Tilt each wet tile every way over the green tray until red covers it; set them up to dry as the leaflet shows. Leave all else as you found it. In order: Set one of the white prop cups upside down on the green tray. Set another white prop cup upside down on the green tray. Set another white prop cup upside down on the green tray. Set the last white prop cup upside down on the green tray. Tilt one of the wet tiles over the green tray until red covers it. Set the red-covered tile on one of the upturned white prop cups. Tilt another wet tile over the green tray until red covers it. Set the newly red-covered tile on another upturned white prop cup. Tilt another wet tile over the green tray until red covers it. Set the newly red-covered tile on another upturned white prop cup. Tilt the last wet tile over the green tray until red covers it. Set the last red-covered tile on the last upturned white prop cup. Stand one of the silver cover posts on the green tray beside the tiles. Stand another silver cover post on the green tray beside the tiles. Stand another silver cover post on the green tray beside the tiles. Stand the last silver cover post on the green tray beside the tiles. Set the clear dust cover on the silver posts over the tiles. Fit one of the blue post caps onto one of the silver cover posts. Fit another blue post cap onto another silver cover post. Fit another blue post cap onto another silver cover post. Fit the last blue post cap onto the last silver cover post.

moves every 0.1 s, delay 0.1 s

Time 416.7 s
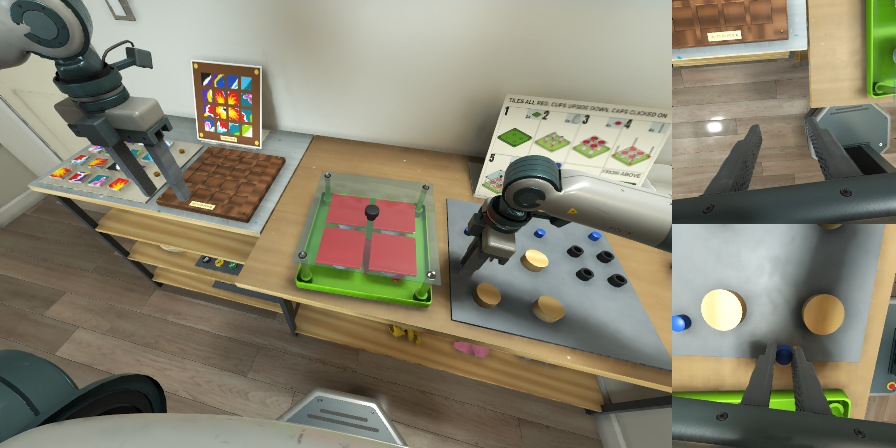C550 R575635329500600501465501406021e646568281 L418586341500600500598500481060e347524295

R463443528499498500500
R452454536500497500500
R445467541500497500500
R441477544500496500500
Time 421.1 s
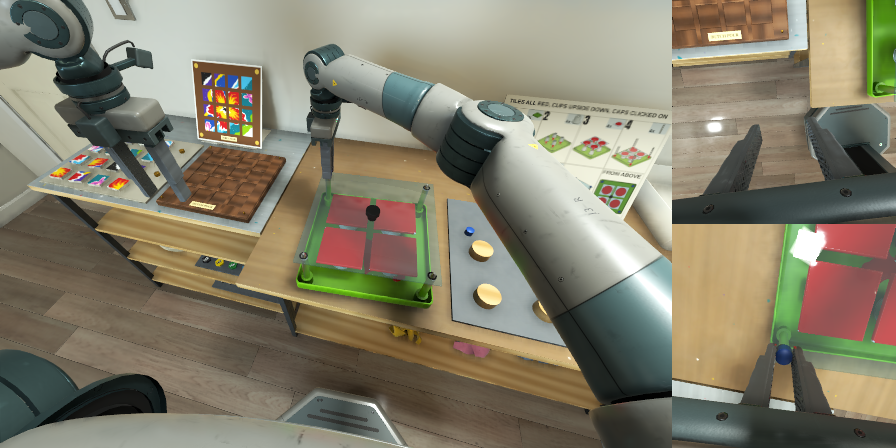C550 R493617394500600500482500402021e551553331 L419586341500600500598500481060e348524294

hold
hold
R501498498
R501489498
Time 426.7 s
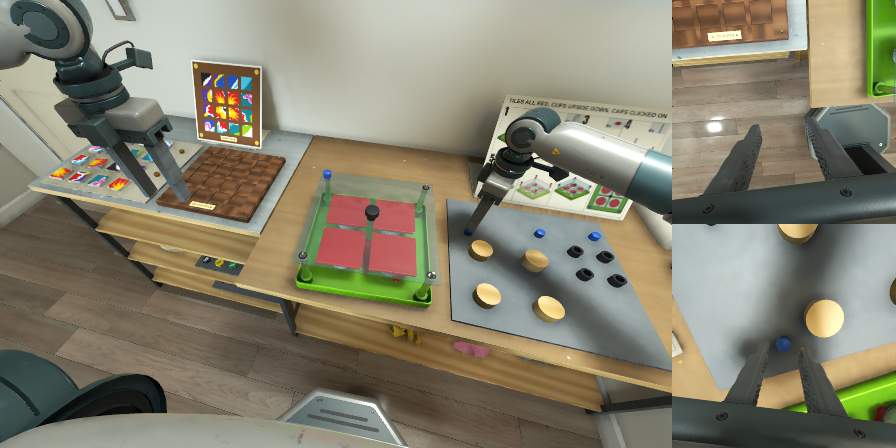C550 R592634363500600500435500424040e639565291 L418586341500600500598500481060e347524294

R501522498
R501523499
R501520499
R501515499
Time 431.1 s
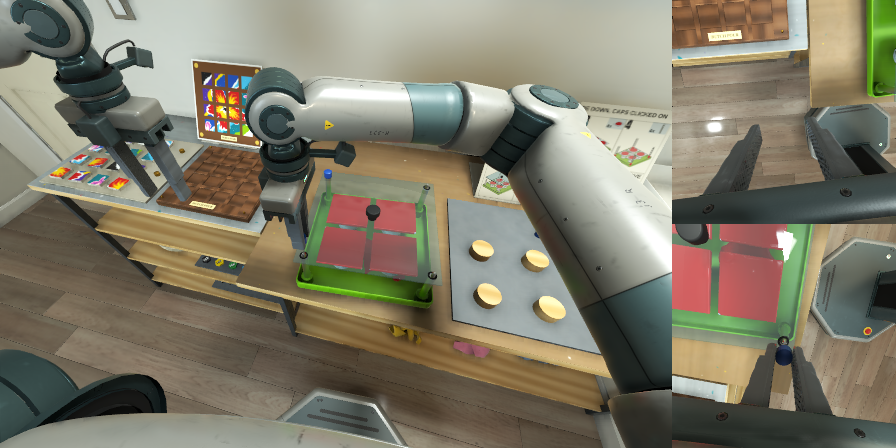C550 R480606328501600500481500402021e564549331 L419586341500600500598500481060e348524295

hold
hold
hold
hold
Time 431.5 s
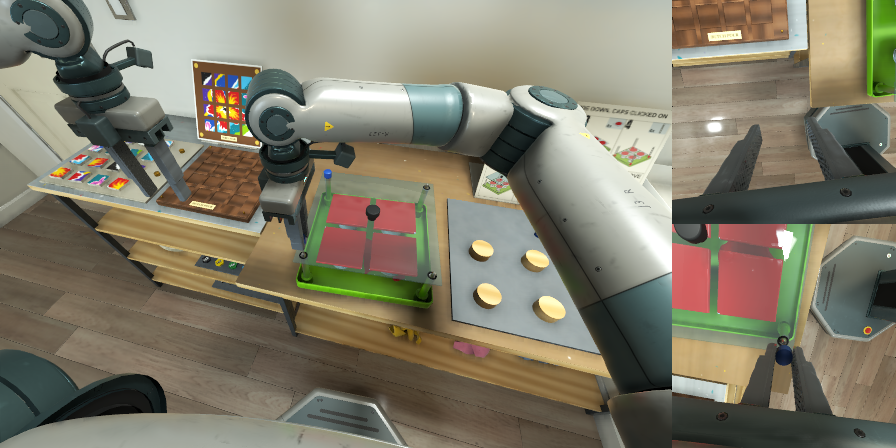C550 R480606328500600500481500402021e564549331 L419586341500600500598500481060e348524295

R502499498
hold
hold
hold
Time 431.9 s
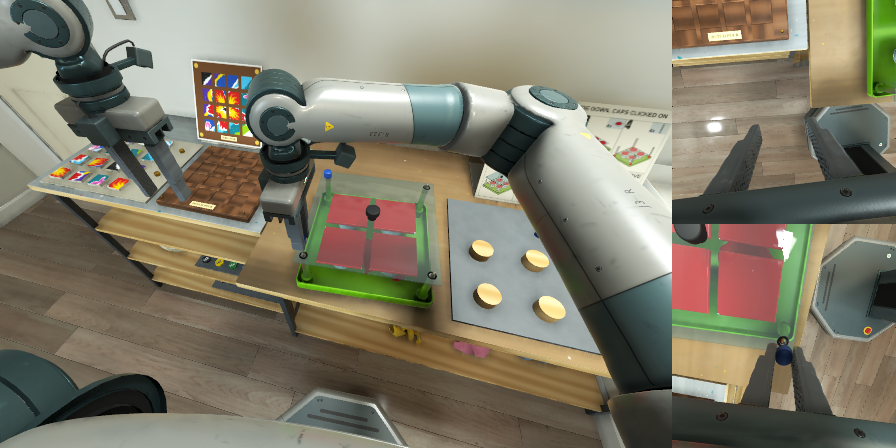C550 R480606328500600500481500402021e564549331 L419586341500600500598500481060e348524295

R501510499
R502521499501499500500
R502525499
R501522499
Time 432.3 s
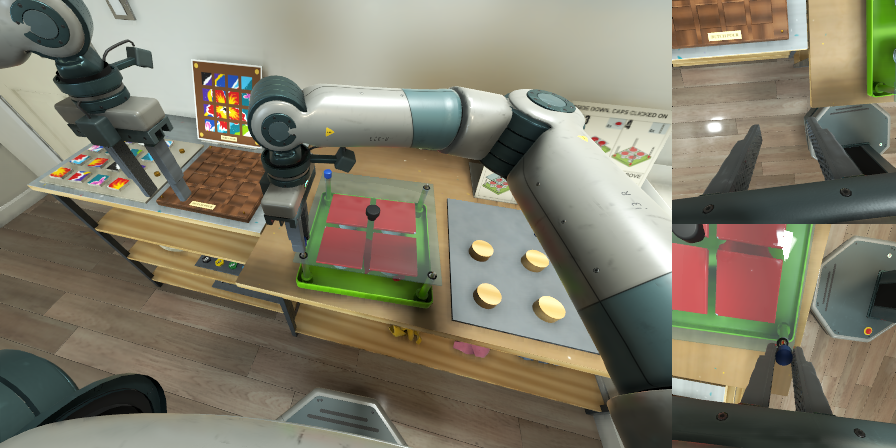C550 R481609328500600500481500402021e565551331 L419586341500600500598500481060e348524295

R501517499
R501513499
R501508499
hold
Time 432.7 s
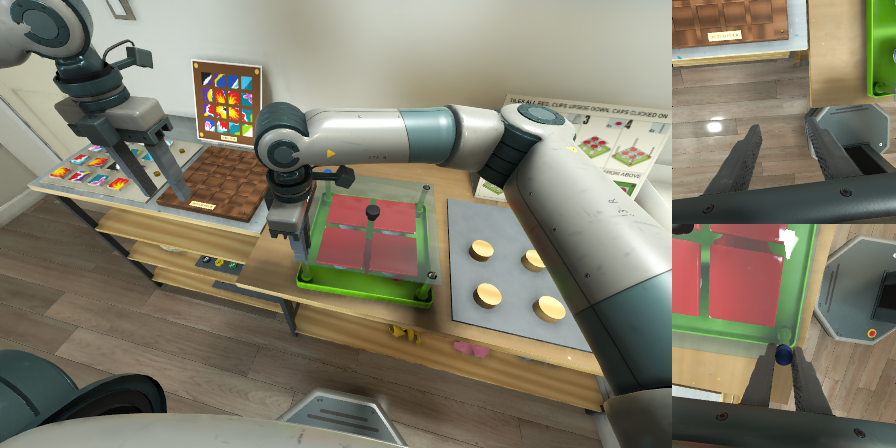C550 R481616328501600500482501402021e565555331 L419586341500600500598500481060e348524295

hold
hold
R501501499
R501502499500500501510
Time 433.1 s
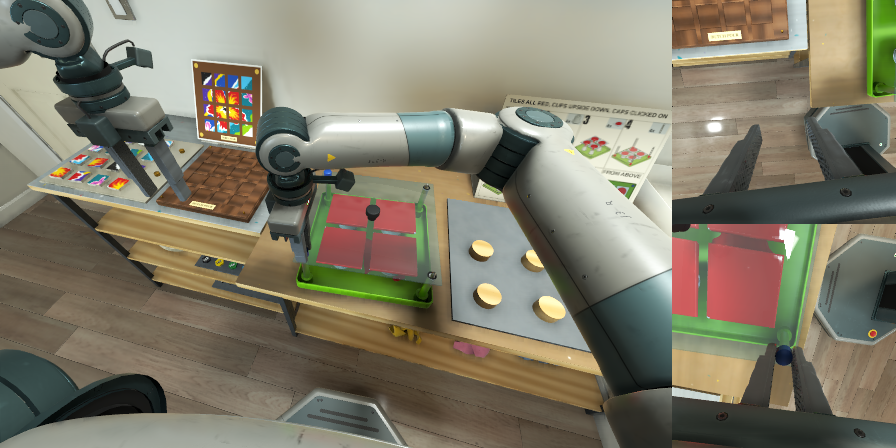C550 R481617328500600500482501402021e565556331 L419586341500600500598500481060e348524295

R501502499500500501509
hold
hold
R500498498
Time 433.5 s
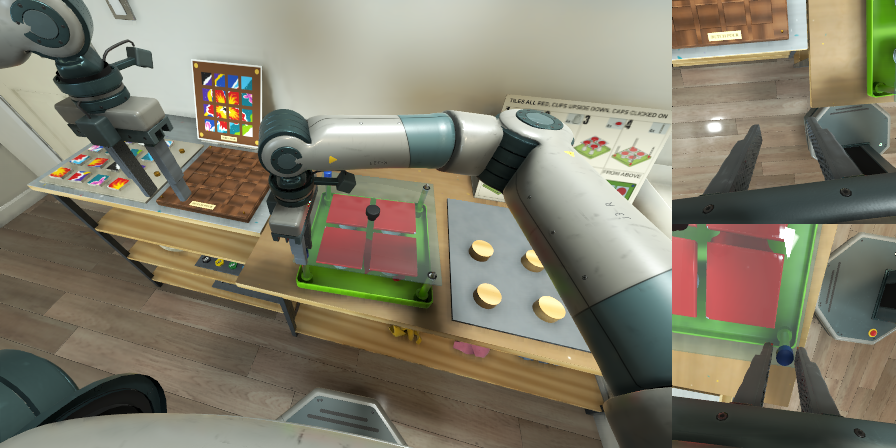C550 R481618328500600500482500402030e566556331 L419586341500600500598500481060e348524295

R500494498
R500488499
R500485499
R501485499
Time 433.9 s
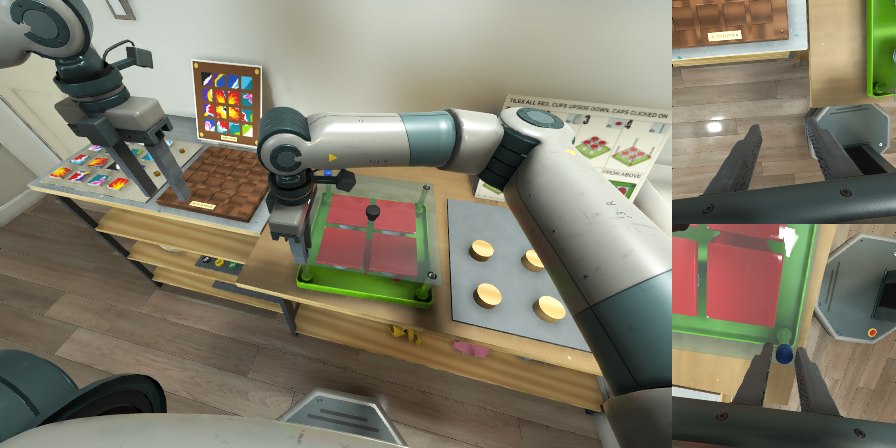C550 R481616328500600500482500402030e565555331 L419586341500600500598500481060e348524295

R501490499
hold
hold
hold
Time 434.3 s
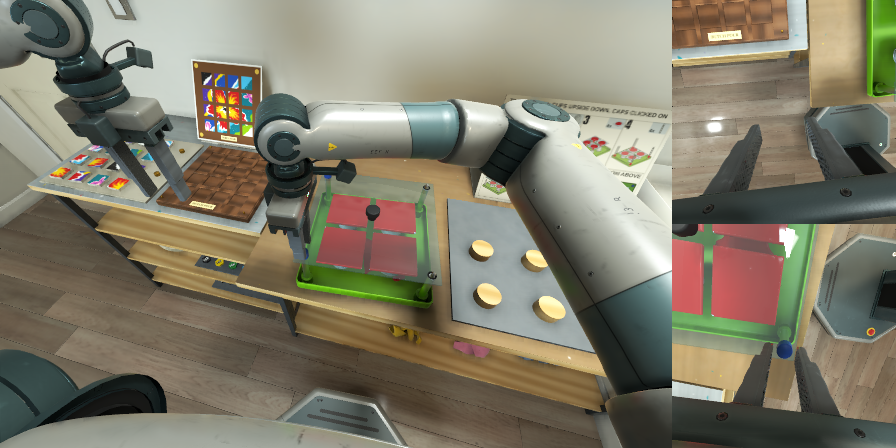C550 R481613328500600500482500402030e565553331 L419586341500600500598500481060e348524295

R501499498500500500478
hold
hold
R500499499
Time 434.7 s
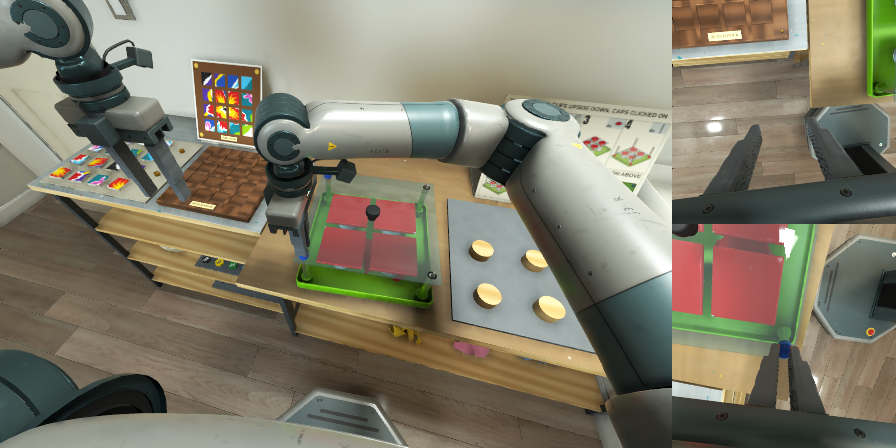C550 R481613328500600500482500402006e565553331 L419586341500600500598500481060e348524295

R500501499
R500506499
R501512499
R501517499
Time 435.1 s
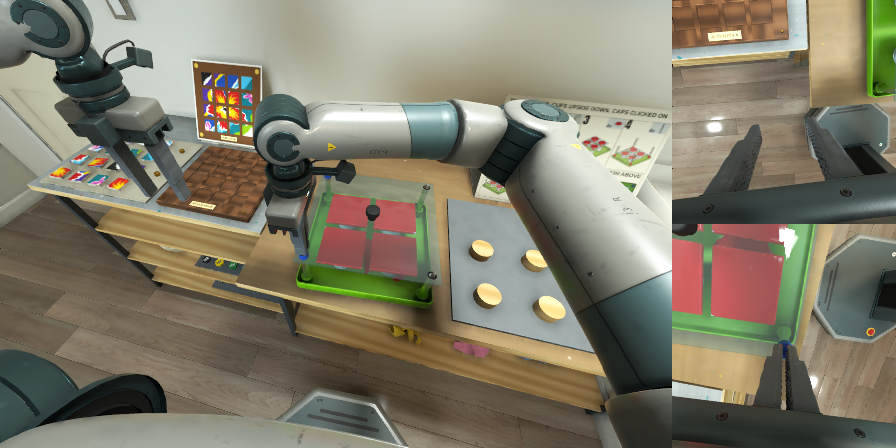C550 R481613328500600500482500402006e565554331 L419586341500600500598500481060e348524295

R502516499
R502517499
hold
hold
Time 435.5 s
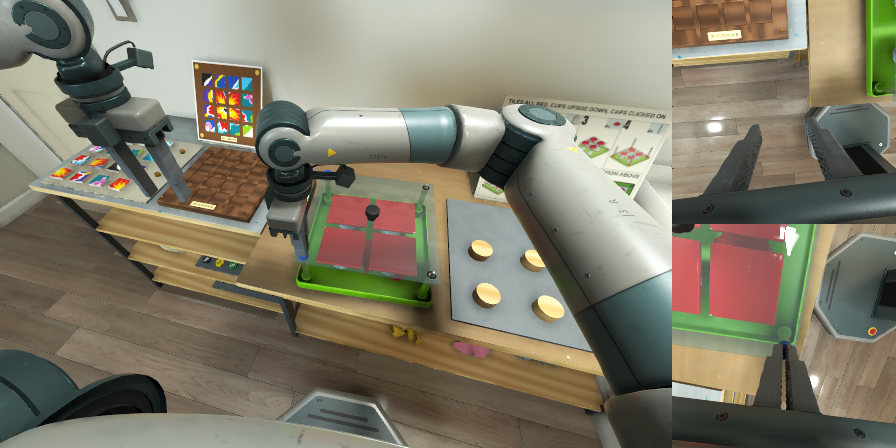C550 R480615329499600501482501402006e565555332 L419586341500600500598500481060e348524296

hold
hold
R502505499
R503493499
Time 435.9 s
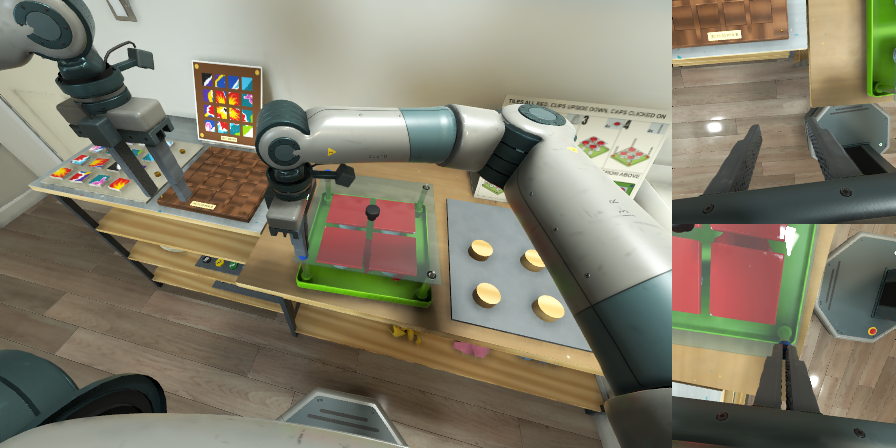C550 R480615329499600501482501402006e565555332 L419586342500600500598500481060e348524296

R508479500
R517467501
R537472505
R557486509
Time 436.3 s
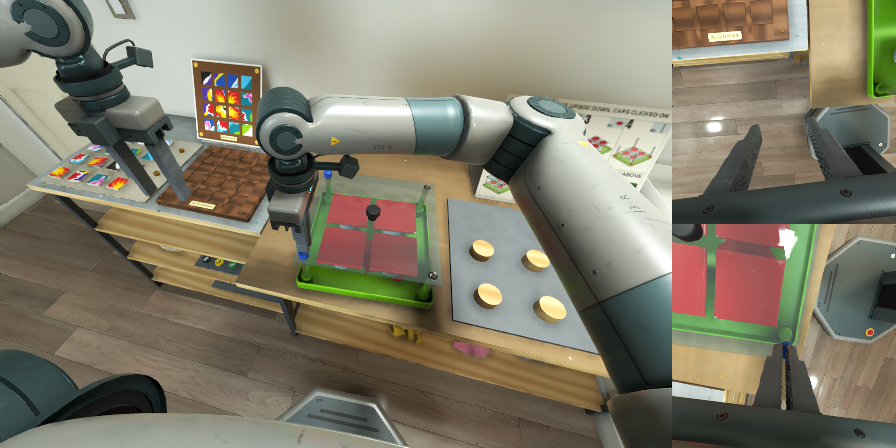C550 R483609328500600500482500402006e567551330 L419586341500600500598500481060e348524294

R572500514
R577506516500500500534
R578509516
R577509515
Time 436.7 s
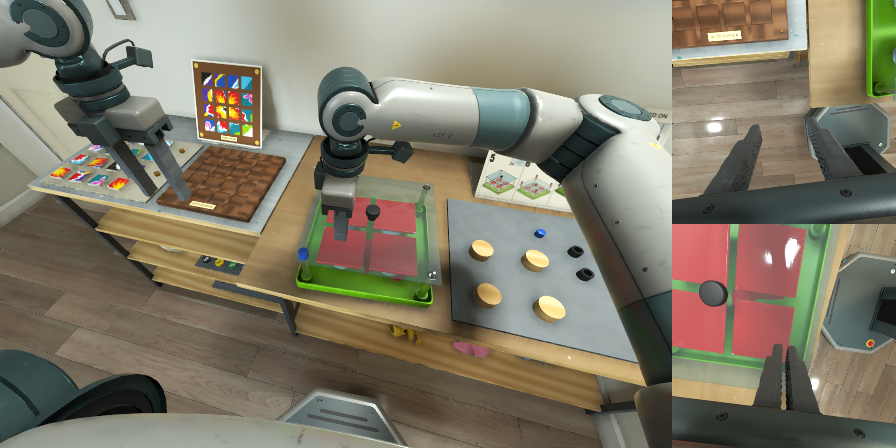C550 R504607333499600501482500402011e588551326 L419586341500600500598500481060e348524295

R577509514
R578508514
R578509515
R578509515
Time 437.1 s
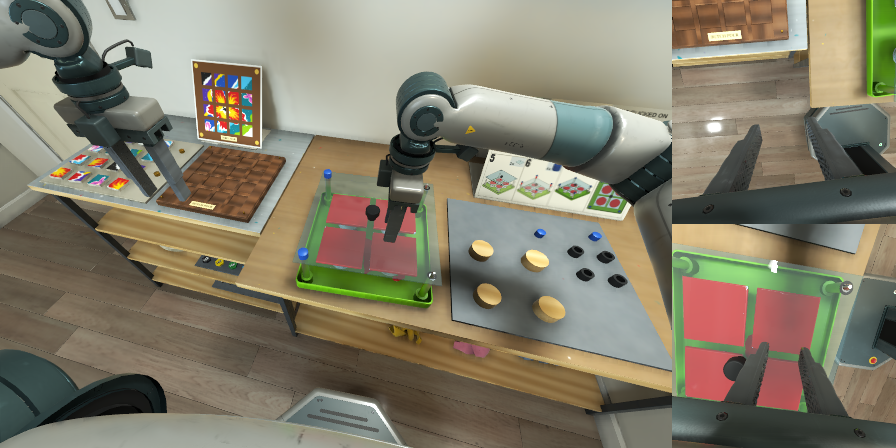C550 R530610338499600501482500402040e612554316 L418586341500600500598500481060e347524294

R578509516
R578508516
R578509515
R577509515e537501461
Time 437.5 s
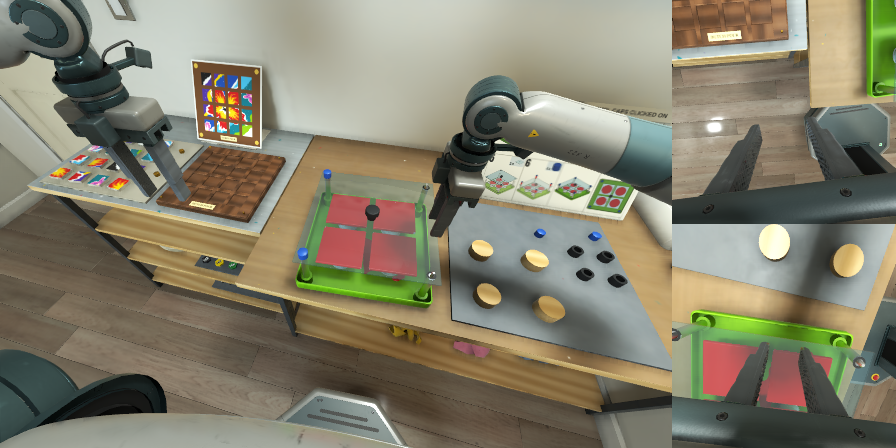C550 R557614343499600500482500402040e631557301 L418586341500600500598500481060e347524294

R577508515
R577508515
R578508515
R578509515
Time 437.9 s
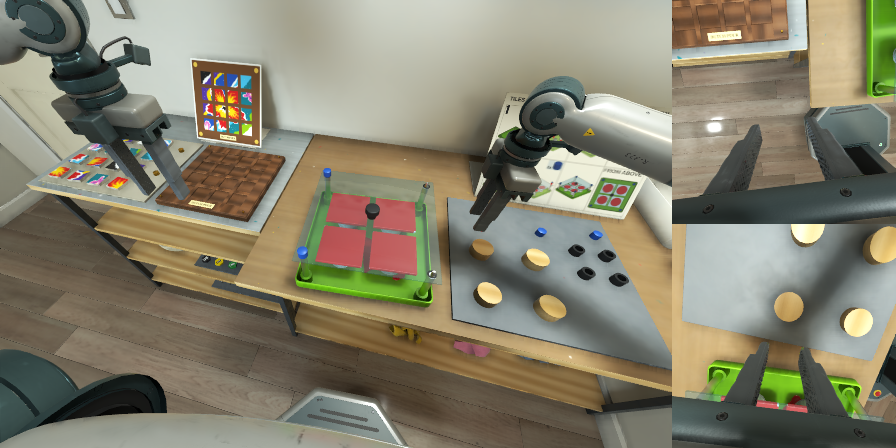C550 R584616349499600500482500402040e643556287 L418585341500600500598500481060e347524294

R578509516
R577509516e512500480
R577509515e508498487
R576510515
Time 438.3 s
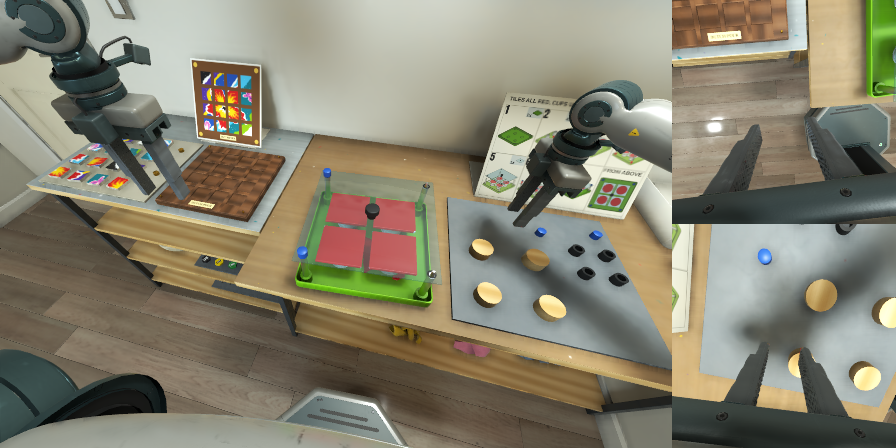C550 R611619354499600500482500402040e649558278 L418585341500600500598500481060e347524295

R570517514
R560524512
R541530509
R522530505
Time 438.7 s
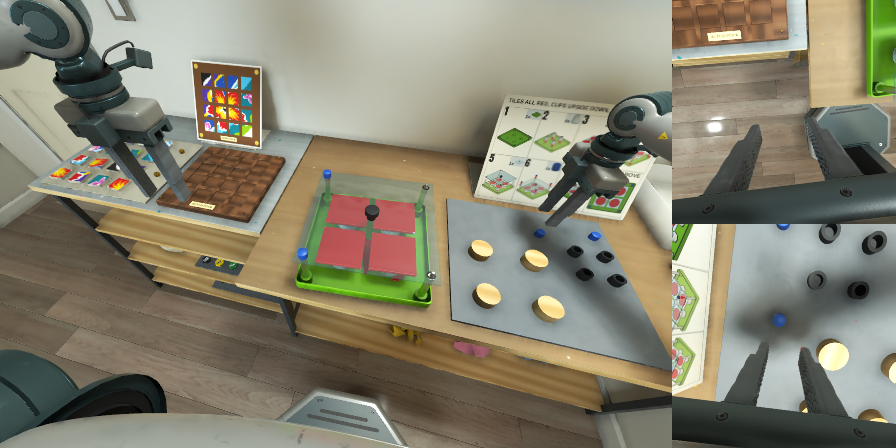C550 R635626359499600500482500402040e650559275 L418586341500600500598500481060e347524295

R508520502
hold
hold
R499500499
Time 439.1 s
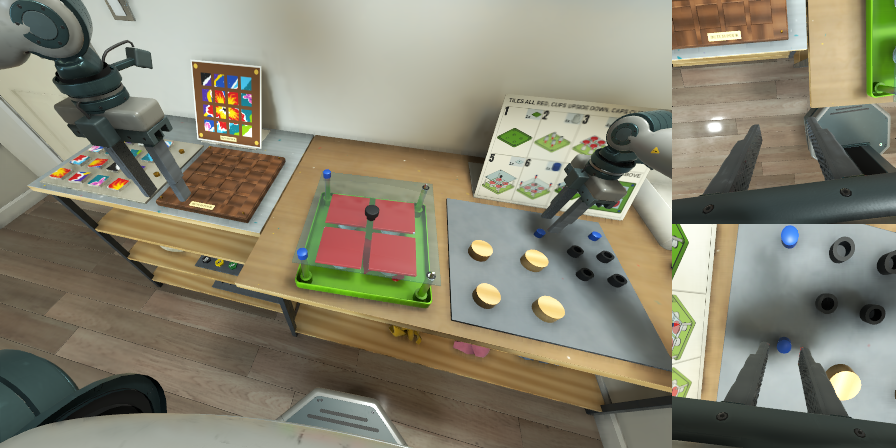C550 R641634360499600500482500402040e650563275 L418586341500600500598500481060e347524294

hold
hold
hold
hold
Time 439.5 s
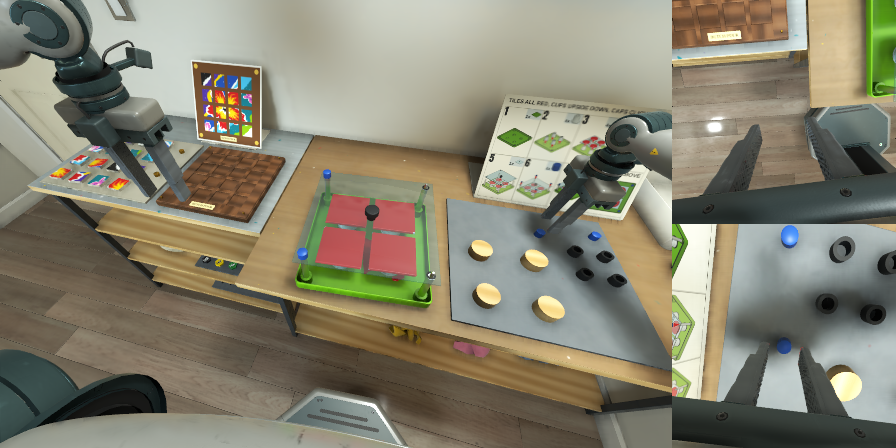C550 R641634360500600500482500402040e650563275 L418586341500600500598500481060e347524295

R498498500
hold
hold
R499499499
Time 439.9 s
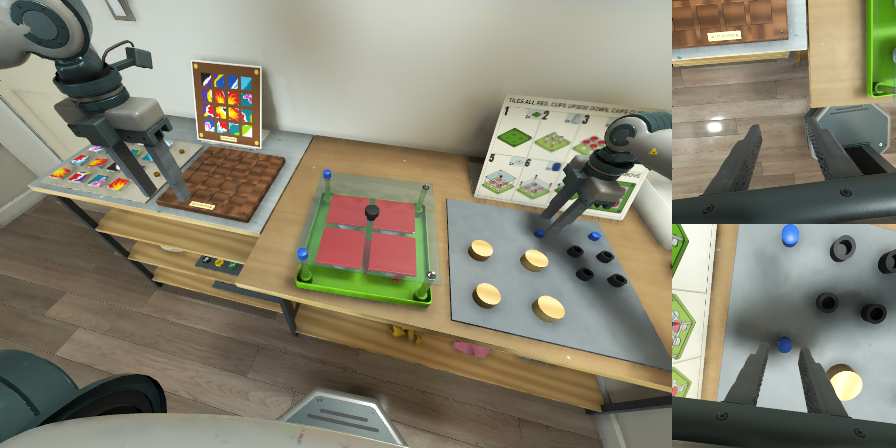C550 R641634360500600500482500402040e650563275 L418586341500600500598500481060e347524295

hold
hold
hold
R500507499500501500500
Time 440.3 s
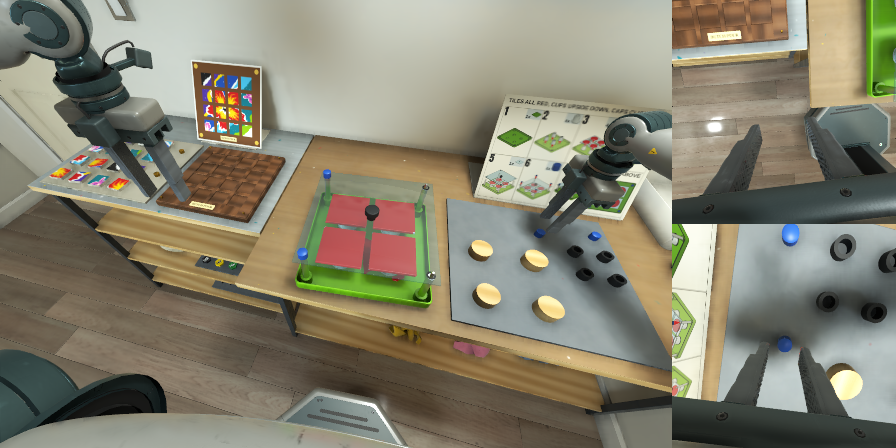C550 R641634360500600500482500402040e650563275 L418586341500600500598500481060e347524295

R500515498
R500522498
R500524498
R500520499
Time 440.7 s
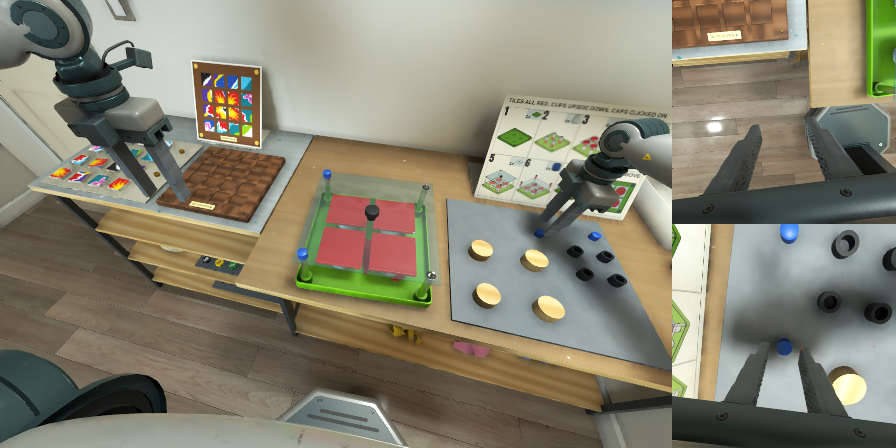C550 R641638360500600500481500402040e650564275 L418586341500600500598500481060e347524295

R500515499
R500508499
hold
hold
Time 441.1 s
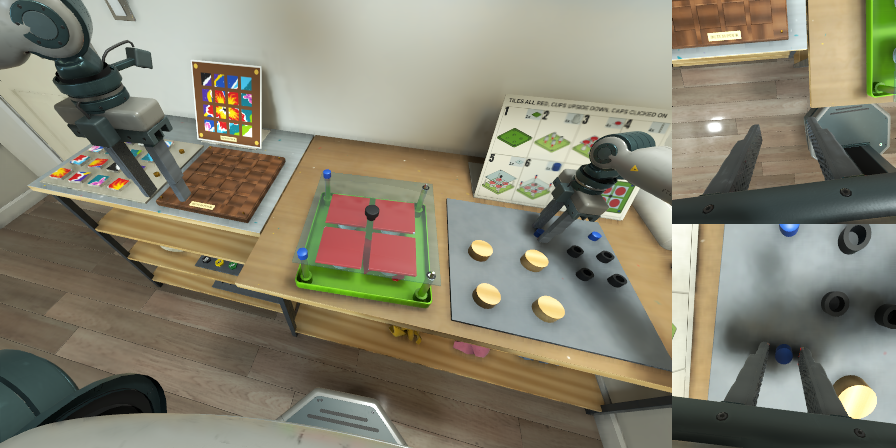C550 R641644360500600500481500402040e649567275 L418586341500600500598500481060e347524295

hold
R500499499500500500469
hold
hold
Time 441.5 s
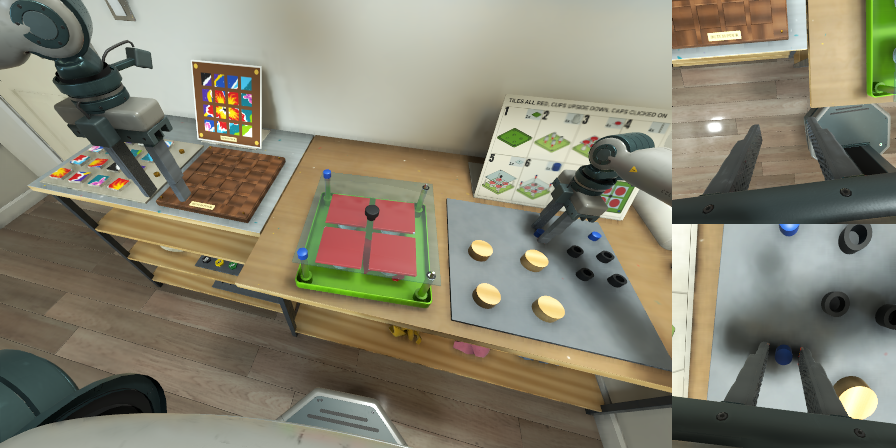C550 R641644360500600500481500402038e649567275 L418586341500600500598500481060e347524295

hold
R499493499
R499483499
R492471501
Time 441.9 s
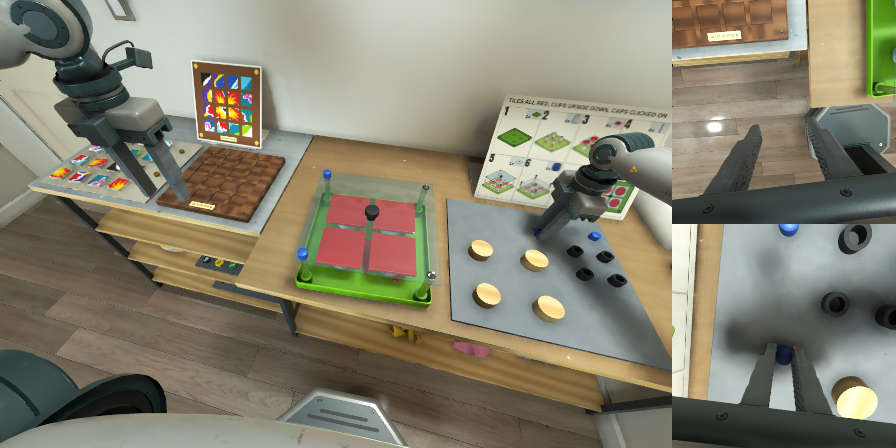C550 R641644360500600500481500402021e649567275 L418586341500600500598500481060e347524295

R478463505
R461461509
R445464514
R435468516
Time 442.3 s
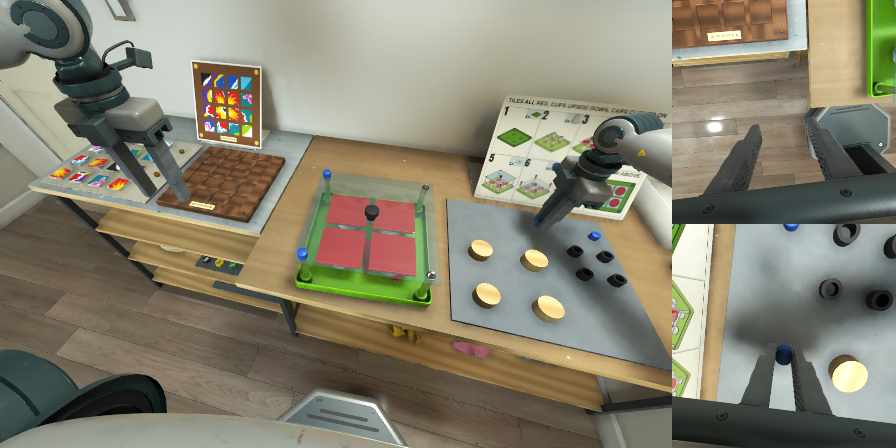C550 R634633362500600501481501402021e649563277 L418586341500600500598500481060e347524295

R432471516499500500500
R431471516e474487536
R431471516
R431471516
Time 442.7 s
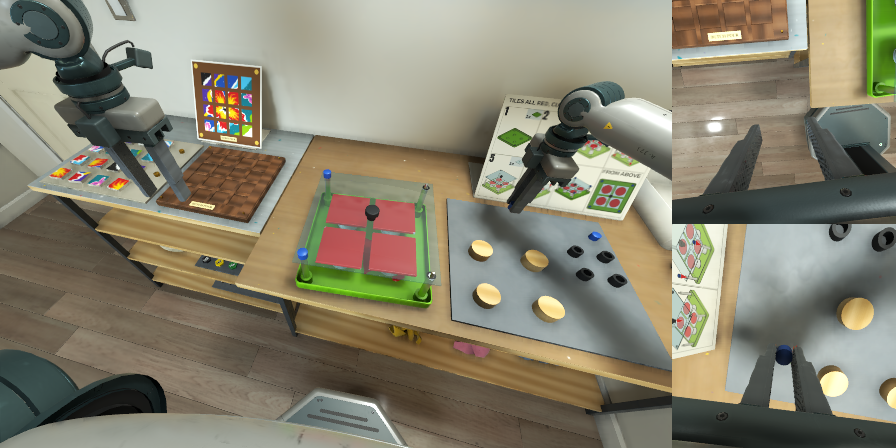C550 R612623368500600500481500402021e642559288 L418586341500600500598500481060e347524294

R431472517500500500500
R431471517
R431472517
R433472516
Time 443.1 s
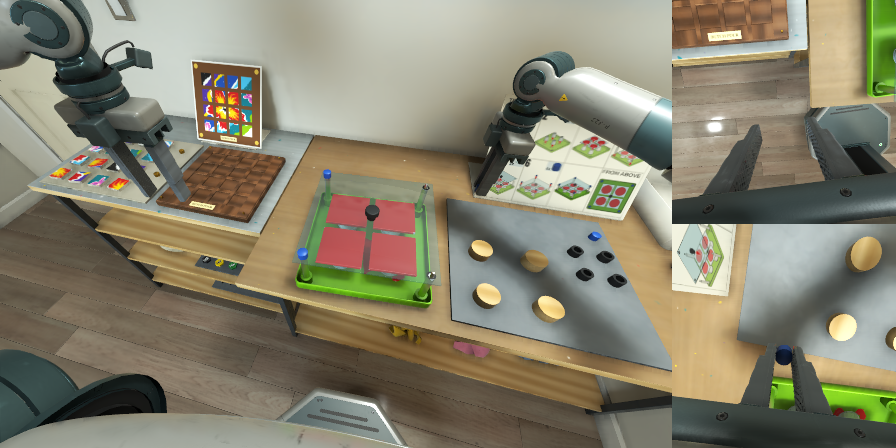C550 R588613374500600500481500402021e630555301 L418586341500600500598500481060e347524294

R436474515
R445482512
R459494509
R475502505
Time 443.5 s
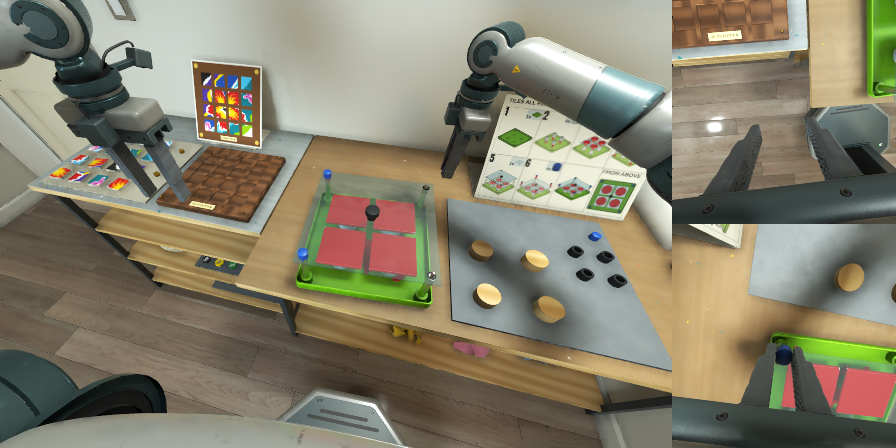C550 R566605380501600499481500402021e616550313 L418586341500600500598500481060e347524294

hold
R497501500
R500500499
hold
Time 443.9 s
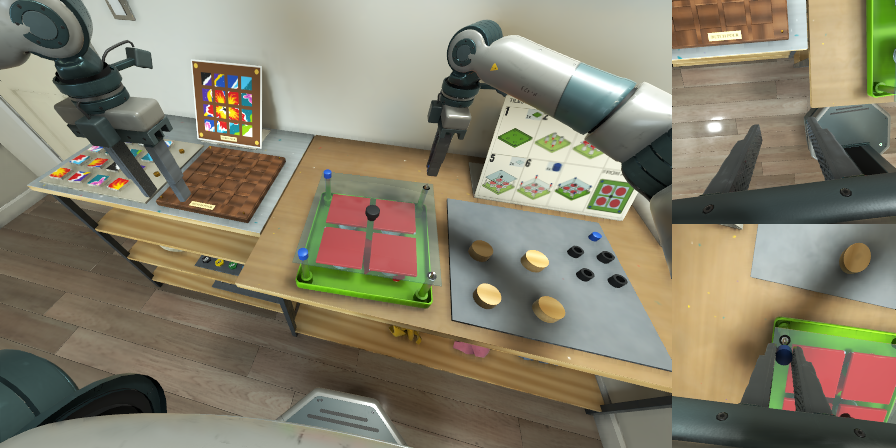C550 R560605382500600500481500402021e612550316 L418586341500600500598500481060e347524294

hold
hold
hold
R503500498
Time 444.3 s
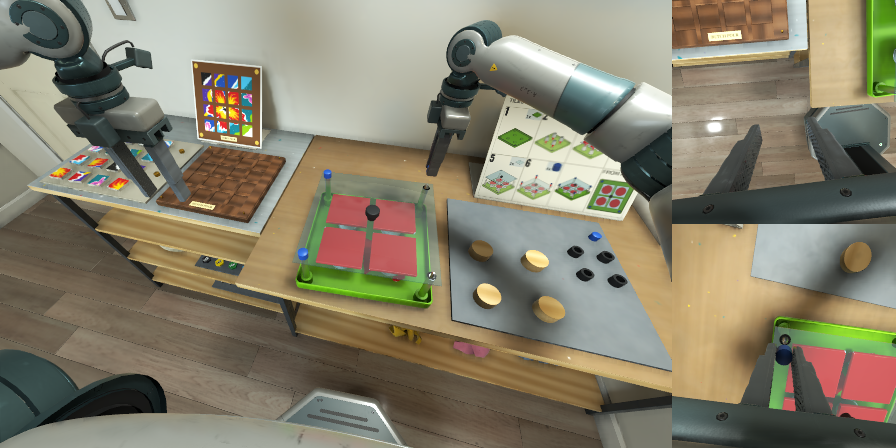C550 R559606382500600500481500402021e611550316 L418586341500600500598500481060e347524294

hold
hold
hold
hold
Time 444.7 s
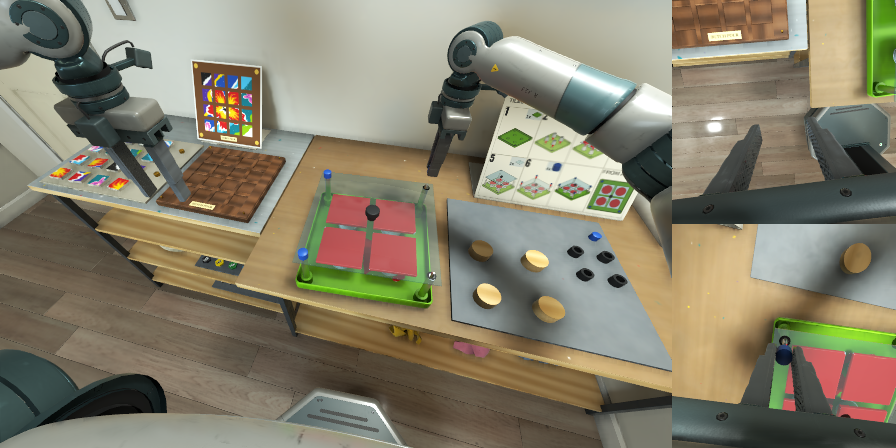C550 R560606382500600500481500402021e612551316 L418586341500600500598500481060e347524294

R500510498
R500521498
R501526498
R501522498
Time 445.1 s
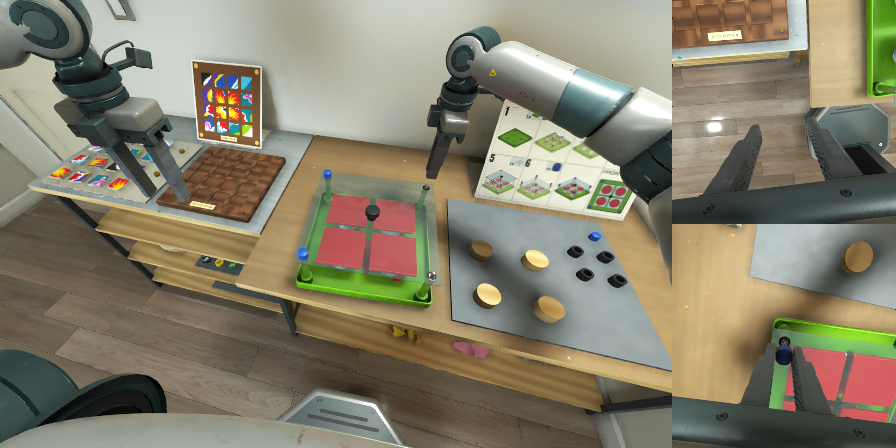C550 R560609382500600500481500402021e612552316 L418586341500600500598500481060e347524294

R501517499
R501513498
R501508499
hold
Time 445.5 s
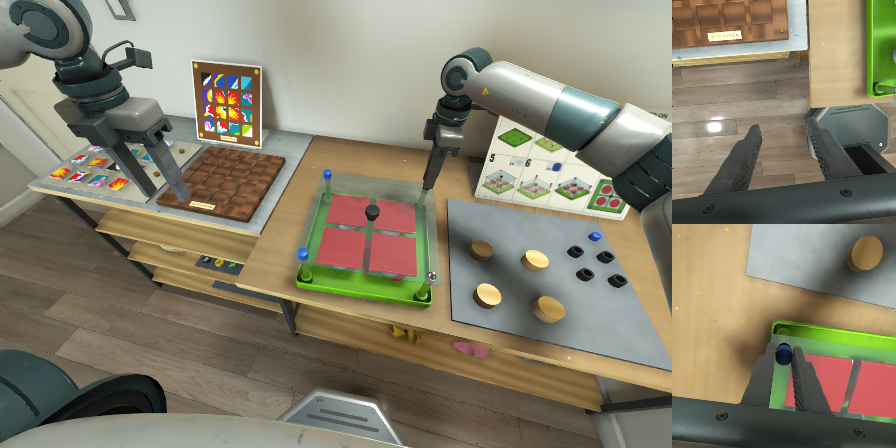C550 R560616382500600500481500402021e612556315 L418586341500600500598500481060e347524294

hold
hold
hold
R500500499
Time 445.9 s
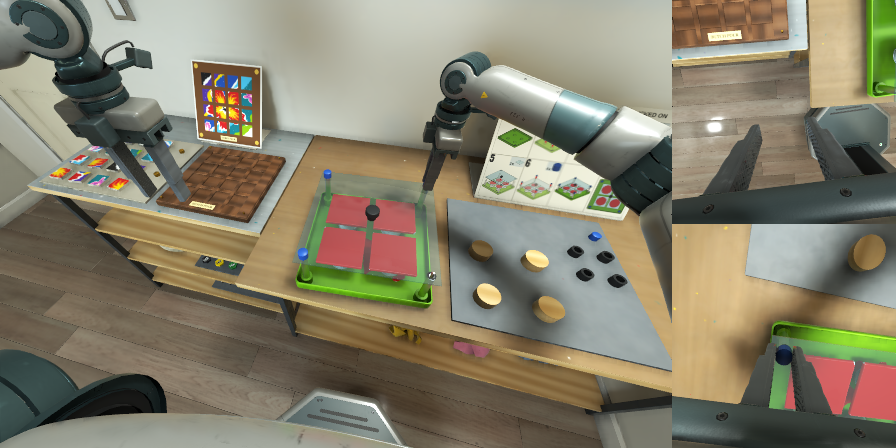C550 R560617382500600500481500402021e612557315 L418586341500600500598500481060e347524294

R500502499501499500510
R500502499501499500509
hold
R501499498
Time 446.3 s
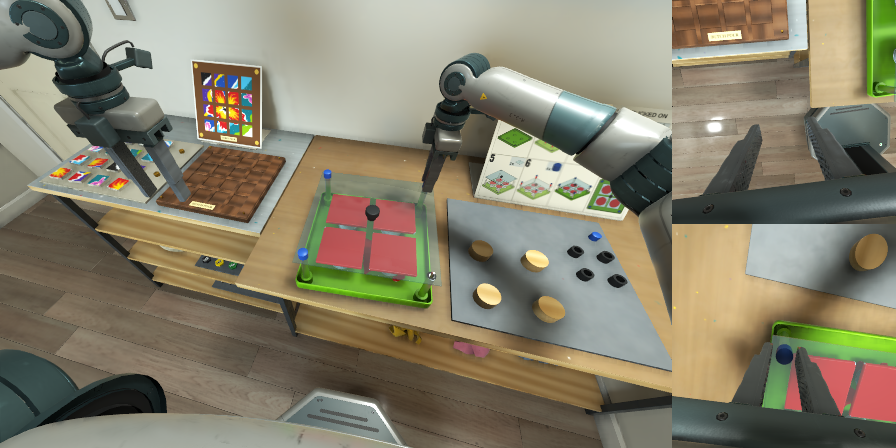C550 R560618382500600500482500402031e613557315 L418586341500600500598500481060e347524294

R501497498
R501489498
R501481499
R501482499
